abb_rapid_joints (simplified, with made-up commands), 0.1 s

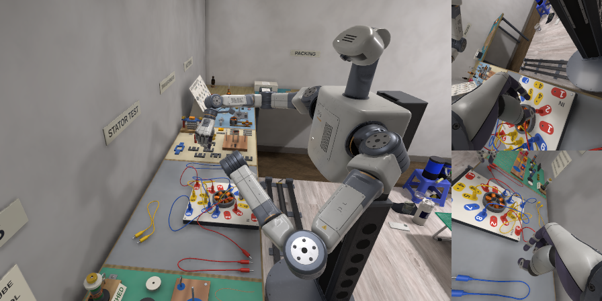R joints 47 65 -46 97 99 -68 -44, 522 -314 157, -1 0 -100, 43 90 0, 8, tips 15 30 125, 15 63 125, 6 43 74, -10 40 66, -21 39 59. L joints 53 32 -62 110 93 -81 -70, 392 16 131, 13 -15 -98, 71 71 -2, 8, tips 15 -31 125, 16 -64 125, 7 -43 74, -10 -40 66, -22 -39 59. Torso joints 719. Base. Camera 550 777 744, -9 -87 -48, -100 9 3
T_ROB_R: MoveAbsJ [47.2,65.3,-45.8,96.9,99.2,-68.4,-44.2], v10, fine, tool0;
T_ROB_R: g_MoveTo 8.2;
T_ROB_R: Set_thumb [15.0,30.1,124.5];
T_ROB_R: Set_index [15.3,63.2,125.2];
T_ROB_R: Set_middle [6.5,43.4,74.2];
T_ROB_R: Set_ring [-9.8,39.9,66.0];
T_ROB_R: Set_little [-21.4,38.8,59.2];
T_ROB_L: MoveAbsJ [52.8,31.5,-61.8,110.2,93.3,-81.2,-69.8], v10, fine, tool0;
T_ROB_L: g_MoveTo 7.9;
T_ROB_L: Set_thumb [15.0,-30.6,124.6];
T_ROB_L: Set_index [15.5,-63.6,125.3];
T_ROB_L: Set_middle [6.5,-43.3,73.8];
T_ROB_L: Set_ring [-9.8,-40.3,66.1];
T_ROB_L: Set_little [-21.7,-39.3,59.4];
Set_torso [719.1];
Set_base [0.0,0.0,0.0];

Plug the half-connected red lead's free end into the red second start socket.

T_ROB_R: MoveAbsJ [47.1,65.4,-45.7,96.9,99.3,-68.4,-44.3], v10, fine, tool0;
T_ROB_R: g_MoveTo 8.1;
T_ROB_R: Set_thumb [15.2,29.8,124.0];
T_ROB_R: Set_index [15.6,63.8,125.1];
T_ROB_R: Set_middle [6.5,43.4,74.3];
T_ROB_R: Set_ring [-9.8,39.9,65.5];
T_ROB_R: Set_little [-20.7,38.9,59.1];
T_ROB_L: MoveAbsJ [58.2,26.4,-63.9,97.0,104.7,-95.5,-72.3], v600, fine, tool0;
T_ROB_L: Set_thumb [15.2,-30.6,124.6];
T_ROB_L: Set_index [14.7,-63.1,125.3];
T_ROB_L: Set_middle [6.5,-43.4,73.4];
T_ROB_L: Set_ring [-9.8,-40.3,65.5];
T_ROB_L: Set_little [-21.8,-39.7,59.5];
Set_base [0.0,-0.1,0.0];
